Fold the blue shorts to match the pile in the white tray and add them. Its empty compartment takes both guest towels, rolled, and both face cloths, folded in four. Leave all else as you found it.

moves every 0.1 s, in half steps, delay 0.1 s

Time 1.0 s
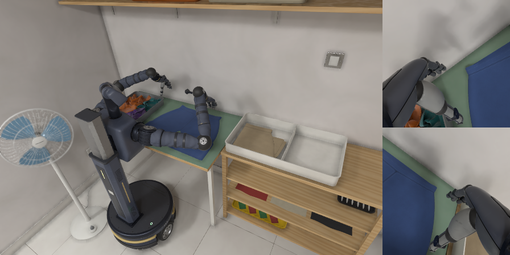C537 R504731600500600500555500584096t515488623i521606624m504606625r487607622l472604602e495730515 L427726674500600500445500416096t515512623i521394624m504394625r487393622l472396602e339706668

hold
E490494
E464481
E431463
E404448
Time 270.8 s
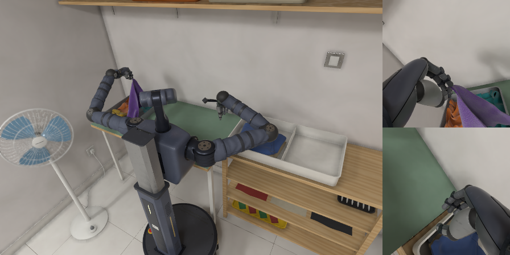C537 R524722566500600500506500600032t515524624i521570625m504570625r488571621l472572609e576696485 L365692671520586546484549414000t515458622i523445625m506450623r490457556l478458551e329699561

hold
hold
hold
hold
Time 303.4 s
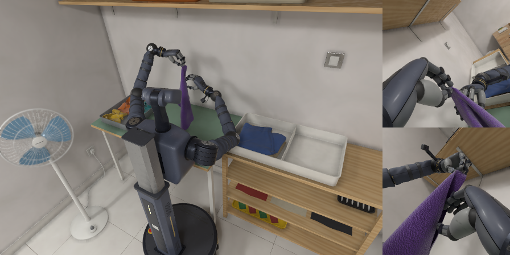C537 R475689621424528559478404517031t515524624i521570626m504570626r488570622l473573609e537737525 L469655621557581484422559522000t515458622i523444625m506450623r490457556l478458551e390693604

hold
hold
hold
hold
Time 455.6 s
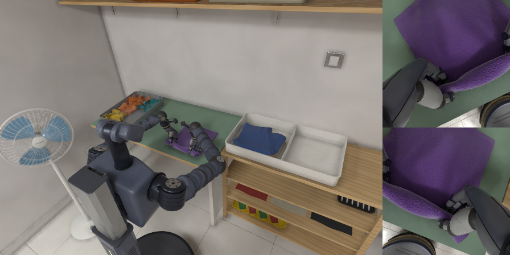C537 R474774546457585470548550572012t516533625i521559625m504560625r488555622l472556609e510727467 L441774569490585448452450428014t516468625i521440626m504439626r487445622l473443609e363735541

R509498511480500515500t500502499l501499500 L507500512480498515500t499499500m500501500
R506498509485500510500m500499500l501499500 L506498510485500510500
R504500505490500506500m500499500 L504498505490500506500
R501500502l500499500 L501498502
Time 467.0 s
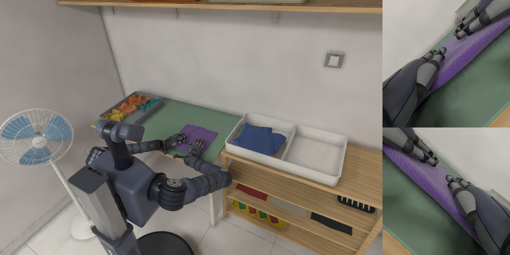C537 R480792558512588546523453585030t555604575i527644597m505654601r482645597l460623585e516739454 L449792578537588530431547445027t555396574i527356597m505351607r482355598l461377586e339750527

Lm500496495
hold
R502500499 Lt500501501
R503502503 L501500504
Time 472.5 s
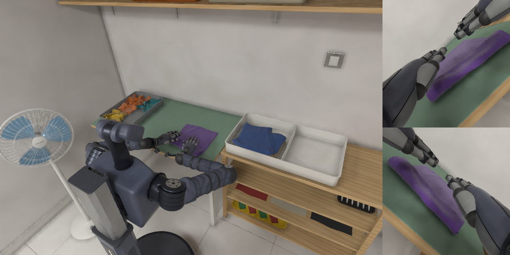C537 R470775543512589545524454585030t555604575i527644597m505654601r482645597l460623585e522731452 L440775564536588530431547444028t556396574i527356597m505350606r482355598l461377586e325739527

R507476506495510509500 L504476509489492500500
R507472508494512511500 L504472511487490501500
R508470510494512513500 L503468512486488502500
R508468510494512513500 L503468512486488502500
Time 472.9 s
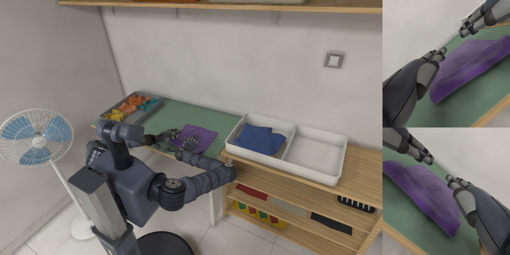C537 R471770545510591541532458585030t555604575i527644597m505654601r482645597l460623585e522729453 L441770565535590525435542437028t556396574i527356597m505350606r482355598l461377586e327737530

R508468510494514513500e498480512 L503468512485488500500
R507468508494514513500 L503470514485488500500
R507468508494512513500 L503470514487488501500
R507470508494512511500 L504470511487488501500
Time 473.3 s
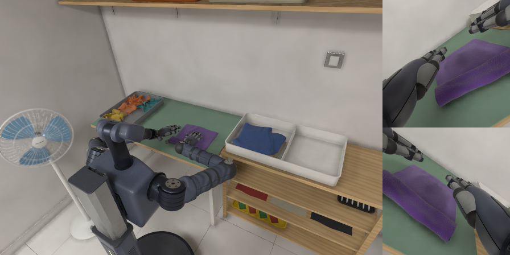C537 R473763546504593537544465583030t555604575i527644597m505654601r482645597l460623585e522725455 L441764568533593517441534427028t556396574i527356597m505350606r482355598l461377586e330734533

R507476508495510509500 L504474509489490500500
R504484505499506507500 L500482506492494501500
R503492501499504503500 L500492504
hold
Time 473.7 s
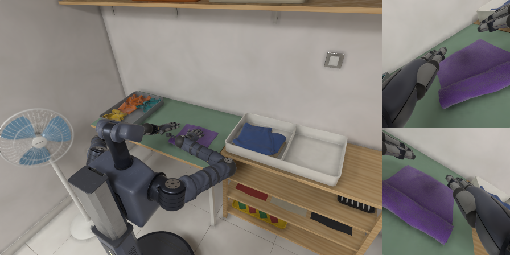C537 R474758548499594534553472580030t555604575i527644597m505654601r482645597l460623585e521723457 L442758570531594512446527420028t556396574i527356597m505350606r482355598l461377586e334733535

R500500500500500500500
hold
hold
Lt510508504i499505505m500499498
Lt522531519i497514514m500507506r501505506l500501501
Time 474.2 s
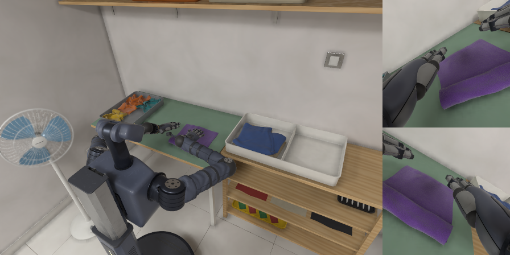C537 R474758548500594533553472580030t555604575i527644597m505654601r482645597l460623585e521723457 L442758570531594512446527420028t557397575i526357598m505350607r482355598l461377586e334733535

Lt515560537i496528523m499522515r503515514l503504505
Lt483583544i496530520m499536515r504527519l507510511
Lt444586532i497520512m500534510r504524515l509513512
Lt449558514i498511505r503520509l508513511
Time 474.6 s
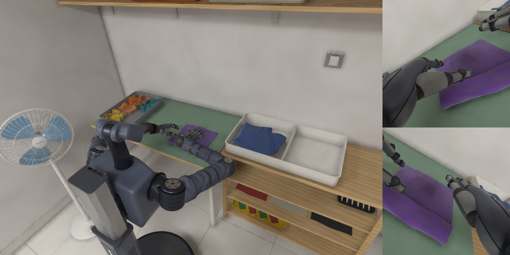C537 R474758548500594533553472580030t555604575i527644597m505654601r482645597l460623585e521723457 L442758570531594512446527420067t564467618i522388622m504381624r485376615l465384593e334733535

Lt464532499r501513505
Li500502501m500502500l502504503
Lt493505498l501501501
Rt511492504i499495505m500497503r500500501 Lr500501500
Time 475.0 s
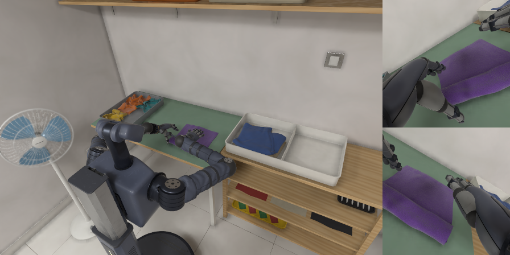C537 R474758548500594533553472580030t555604575i527644597m505654601r482645597l460623585e521723457 L442758570531594512446527420096t517512623i521394624m504393625r487393622l471395602e334733535

Rt523467520i497486514m500487511r501494506l500499502
Rt514437538i495471523m499472519r503483515l503496505
Rt480415545i496470520m499469517r504476518l507489511
Rt441414530i497480512m500471512r503477515l509488512
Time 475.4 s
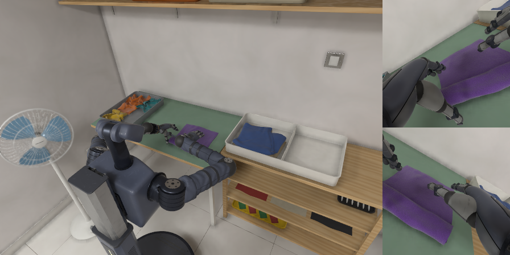C537 R474758548500594533553472580062t572546612i522617619m504627620r485629611l464618591e521723457 L442758570531594512446527420096t515513623i521394624m504394625r487393621l472395602e334733535

Rt449443512i499488505m500480506r502484508l508487511
Rt466471498m500488502r501485506l505491507
Rt487490497i500497501
Rm500498500
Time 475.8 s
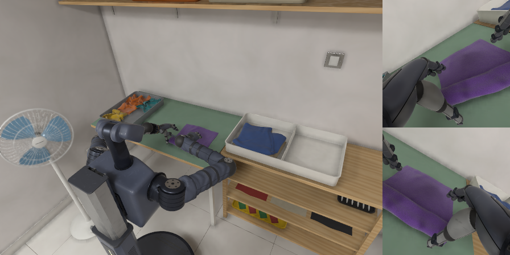C537 R474758548500594533553472580096t519490624i521606624m504607625r487610621l471606601e521723457 L442758570531594512446527420096t515513623i521394624m504394625r487393621l472395602e334733535

hold
hold
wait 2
R502504506497500503500t500507501i500493501m500495500r500495500l500497502 L505504507496500501500t500493502i500505501m500505500r500505500l500504502
R507510512493500505500 L510510515493500505500
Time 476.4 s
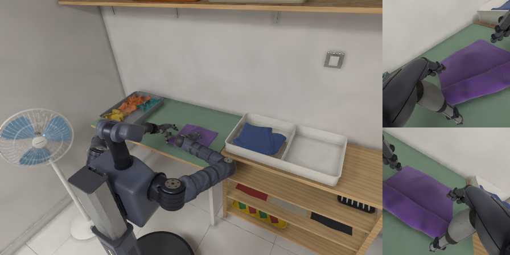C537 R474758548499594533553472580096t515488623i521606624m504606625r487607622l472604602e521723457 L442758570531594511446527420096t515512623i521394624m504394625r487393621l472396602e334733535

R511516517490500506500t500505501i500495501m500495500l500497502 L515516522490500506500i500506501m500505500r500505500
R515520520487500510500m500496500r500497500l500497501 L519520525488498507500t500497501m500501500r500503500l500502501e532494515
R514522518485500510500l500498501 L518522523487498510500t500489502i500506501m500502500e535494516
R510524515487500510500 L515522520487500510500t500499500i500501500
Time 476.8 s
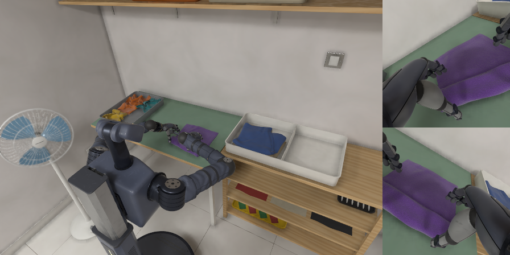C537 R476762552494597525555483582091t515494624i521599625m504600625r487601622l472600605e520724458 L445762575526597504446518418089t515504625i521401626m504399625r487400621l472400604e339732537

R509526511489500509500 L510526515487500510500t500493501i500505501m500504500
R506528509489500509500e494498507 L506528510488500507500t500504499i500499500m500501500
R504528505490500506500e493502505 L505530507491500506500t500505498i500497499l500501501
R501530504493500503500e493510503 L502532506495500504500t500506498i500496499
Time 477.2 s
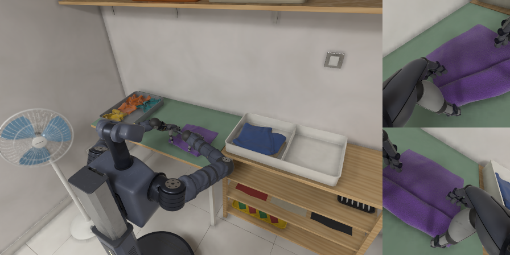C537 R478768554487598516555494583090t515494624i521599625m504599625r487600622l472600605e519724459 L447768577520598494445506417082t515500626i521404626m504402625r487400621l472401605e345732539

R501534502495500504500e494514500 L501534504495500504500l501500500
R503534503495500504500 L503532501495500504500l500499500
R503528501 L503526501
R500520500498500501500 L500520500496500501500
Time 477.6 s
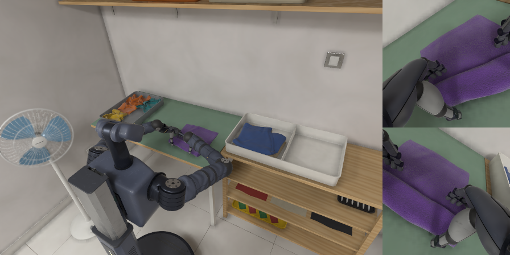C537 R478775554484598511555499583090t515494624i521599625m504599625r487600622l472600605e517726460 L447775578517598490444501417089t515505624i521401625m504401625r487400621l472401605e348734539

R500508500
R500502500 L500502500
L500500500
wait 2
R497500497 L496500495
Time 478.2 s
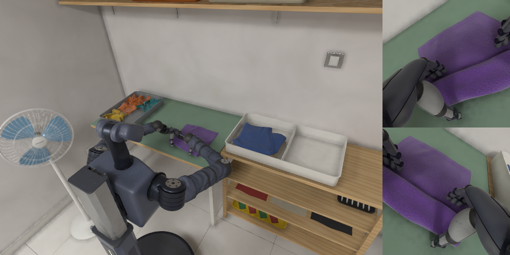C537 R478777554484598511555500583090t515494624i521599625m504599625r487600622l472600605e517728460 L447777578516598489444500417089t515505624i521401625m504401625r487400621l472400605e348735539

R494500491 L494500490
R490500487 L490500487
R489498483 L489498483
R488500481 L488500481
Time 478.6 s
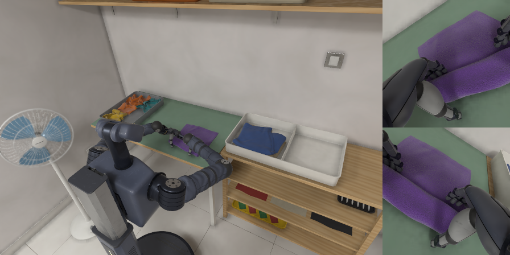C537 R477777553484598511555500583090t515494624i521599625m504599625r487600622l472600605e517728459 L446777576516598489444500417089t515505624i521401625m504401625r487400621l472400605e347735538

R488500481 L488500481
R489500483 L488500481
R489500483 L488500481
R489500483 L486500482
